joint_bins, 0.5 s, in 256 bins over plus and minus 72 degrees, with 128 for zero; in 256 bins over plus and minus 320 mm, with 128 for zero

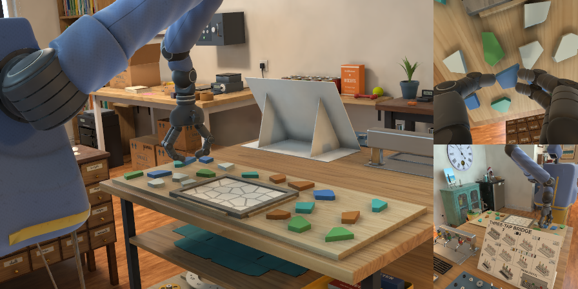R joints 122 3 -123 112 -50 19 30, 615 123 904, -1 0 -100, -97 22 1, 37, tips 0 -30 159, 15 30 160, -15 30 160. Torso joints 616. Camera -273 -1321 1341, 55 80 -23, 81 -58 -6

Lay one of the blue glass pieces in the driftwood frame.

138 130 118 143 139 124 43 37 128 128 128 128 128 128 128 128 128 128
